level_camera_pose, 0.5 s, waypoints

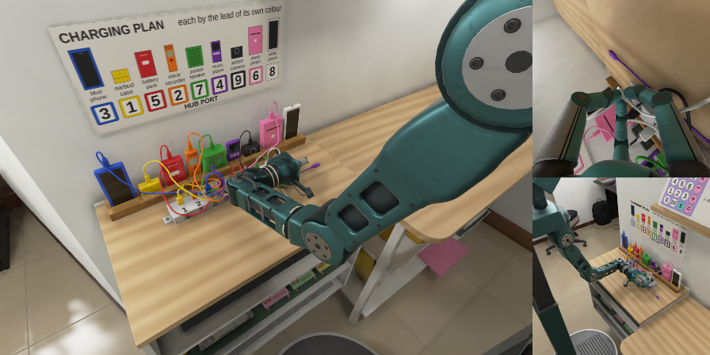R 90 541 658, 36 48 80, -84 54 6, 8, tips 0 -9 149, 12 7 152, -12 7 151. Base. Camera 592, 1 67 74, 100 -1 0
R522635415536548580416554506008t500500500i500500500m500500500 B500500500

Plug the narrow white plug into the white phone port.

R522637416536548580416554506000t500500501i494497497m506497497
